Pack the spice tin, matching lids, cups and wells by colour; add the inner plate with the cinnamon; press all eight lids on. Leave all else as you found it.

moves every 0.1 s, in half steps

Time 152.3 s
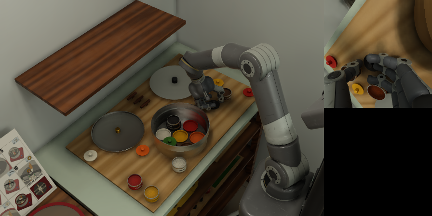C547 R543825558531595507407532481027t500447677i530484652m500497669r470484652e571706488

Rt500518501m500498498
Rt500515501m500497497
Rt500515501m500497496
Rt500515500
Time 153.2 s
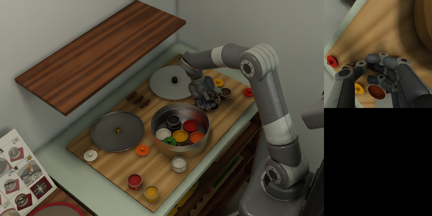C547 R543825558532595507407532481010t500467680i530484652m500500668r470484652e571706488

hold
hold
R500490500m500492496
R500472498m500489493
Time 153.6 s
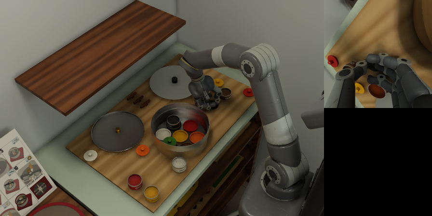C547 R543823558532595506407532481011t500467680i530484652m500501670r470484652e571706487

R489444494500494502500m500488493
R476426486500486500500m500488493
R459422474500480500500
R447428464500476500500
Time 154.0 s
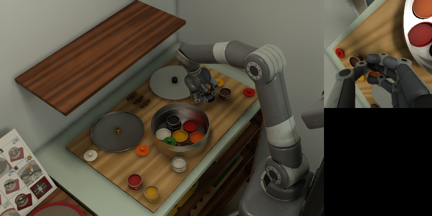C547 R536808554530595510410531470010t500467680i530484652m500501670r470484652e574701480

R438438455500474500500
R433450448500474498500
R429464443500474498500
R426476439498474500500
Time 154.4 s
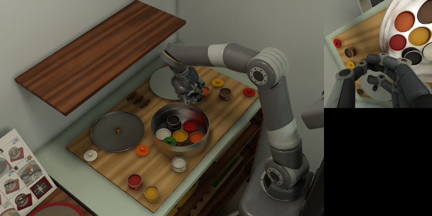C547 R521798542527595516418532452010t500467680i530484652m500501670r470484652e574699472

R426492437498474500500
R424508440500472500500
R425526447500472500500
R431540458500474500500e472514514
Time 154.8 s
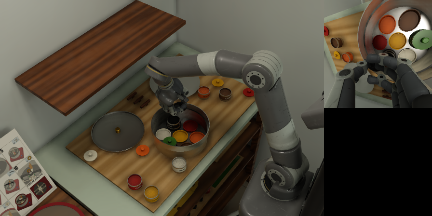C547 R504801530524595522430532436010t500467680i530484652m500501670r470484652e569699470

R449546474500482502500
R471544490500490502500
R488532496
R498520500
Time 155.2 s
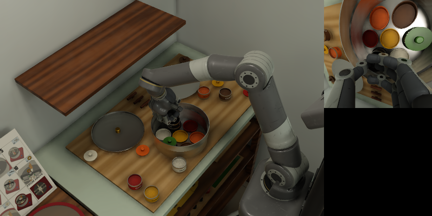C547 R498809527522595523435532431010t500467680i530484652m500501670r470484652e564702473

R502510502
R502504500
R500502500
hold
hold
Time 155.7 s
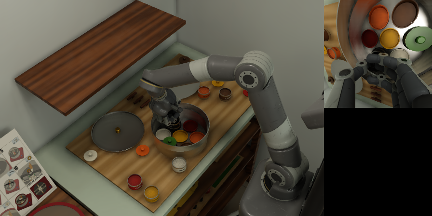C547 R498810528522595523435532431010t500467680i530484652m500501670r470484652e564702474

R504508499m500491495
R507516497m500487492
R504522499m500485491
R502524500m500485491
